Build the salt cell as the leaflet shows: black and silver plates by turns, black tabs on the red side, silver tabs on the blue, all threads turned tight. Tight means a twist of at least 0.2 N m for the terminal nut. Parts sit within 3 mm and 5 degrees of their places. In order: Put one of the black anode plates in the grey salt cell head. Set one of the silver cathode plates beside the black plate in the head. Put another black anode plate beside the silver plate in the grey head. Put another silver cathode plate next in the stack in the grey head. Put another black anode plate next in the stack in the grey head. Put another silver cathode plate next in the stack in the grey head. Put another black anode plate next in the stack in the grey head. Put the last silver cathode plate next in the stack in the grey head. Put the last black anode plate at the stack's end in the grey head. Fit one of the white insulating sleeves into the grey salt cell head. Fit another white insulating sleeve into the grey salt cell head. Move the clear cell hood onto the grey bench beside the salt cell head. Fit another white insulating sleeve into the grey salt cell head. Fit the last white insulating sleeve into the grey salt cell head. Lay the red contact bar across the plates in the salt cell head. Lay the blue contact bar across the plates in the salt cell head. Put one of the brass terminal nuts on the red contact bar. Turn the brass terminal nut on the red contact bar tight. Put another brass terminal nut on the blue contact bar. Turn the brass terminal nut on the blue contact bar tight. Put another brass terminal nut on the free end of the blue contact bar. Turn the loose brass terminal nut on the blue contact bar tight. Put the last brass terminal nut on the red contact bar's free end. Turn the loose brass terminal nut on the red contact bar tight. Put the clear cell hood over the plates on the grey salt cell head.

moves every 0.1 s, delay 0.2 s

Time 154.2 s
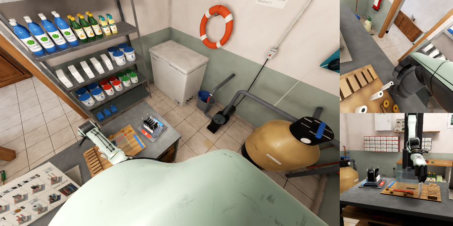C555 R352704328500600500410500543029t519532649i531580650m508580650r487548580e449656267

R501520501
R500518500
R500511500
hold
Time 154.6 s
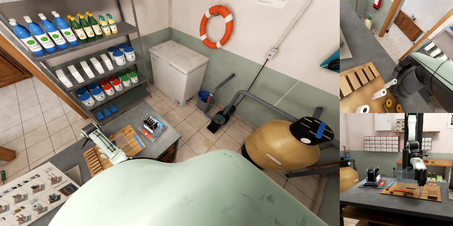C555 R352713329500600500410500543029t519532649i531580650m508580650r487549580e449656267

hold
Rt500502500i500499500m500498500
Rt500505500i500496500m500495500
Rm500494500
Rt500504500i500495500m500494500
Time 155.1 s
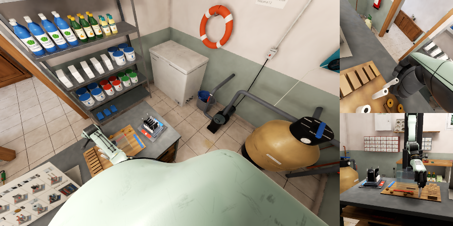C555 R352713329500600500410500543028t520533649i531580650m508580650r487549580e449656267

Rt500504500i500495500m500494500
Rt500504500i500495500m500494500
Rt500504500i500495500m500494500
Rt500504500i500495500m500494500
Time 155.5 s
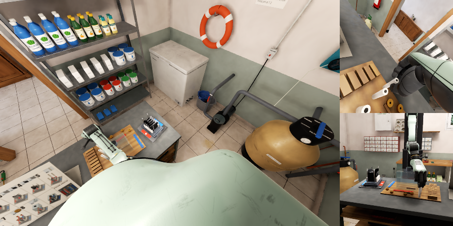C555 R352713329500600500410500543015t520538649i531574650m508572650r487549580e449656267

Rt500504500i500495500m500494500
Rt499500500i500495500m500499499
Ri500495500
Rt500504499i500499500m500497499
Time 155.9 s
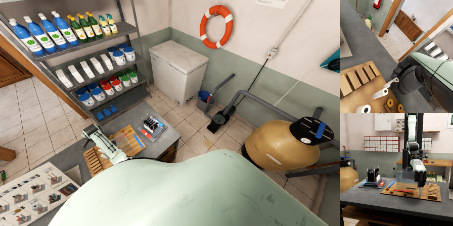C555 R352713329500600500410500543008t520541649i531569650m508567651r487549580e449656267

Rt501509498i499499499m500494499r500500497
Rm500495499r500500496
Ri499498499
Rr500500496
